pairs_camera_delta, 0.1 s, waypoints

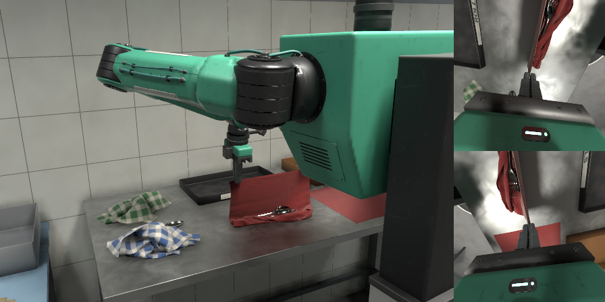R 271 53 1304, 0 94 34, -39 -31 87, 2. L 33 87 1209, -1 94 35, 39 32 -86, 2. Base. Camera 567, -3 -96 -27

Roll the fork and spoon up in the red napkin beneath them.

R: position x=+1 y=+0 z=-1 rotation rx=+0.0 ry=+0.0 rz=-0.1 grip=+1 | L: position x=+0 y=+0 z=-2 rotation rx=+0.0 ry=+0.0 rz=+0.1 grip=+2
